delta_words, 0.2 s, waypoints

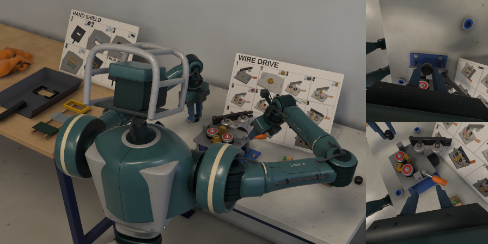R 187 1114 1569, -32 82 48, 83 0 56, 45. L -22 1120 1706, 1 100 1, 70 -1 72, 27. Base. Camera 1268, -3 56 83, 100 6 0

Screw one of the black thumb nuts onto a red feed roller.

R right 0 tipaway 0 L right 34 up 10 near 31 ccw 27 close 27 B500500500
